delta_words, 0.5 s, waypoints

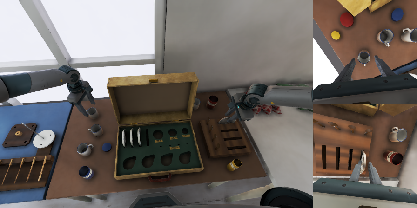R 405 710 445, -1 98 19, -9 -19 98, 26. L -392 712 507, 0 100 0, -22 0 -97, 76. Base. Head -5 53. Camera 802, 0 80 60, 100 0 0

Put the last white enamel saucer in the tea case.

R down 13 near 1 tipaway 0 L up 1 B500500500
